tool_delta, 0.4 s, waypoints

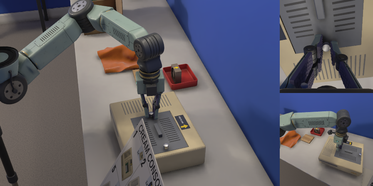R 4 824 997, 0 100 0, -100 0 -10, 14. Camera 1706, -2 60 80, 100 4 0

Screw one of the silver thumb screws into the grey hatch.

R500499502500500601494
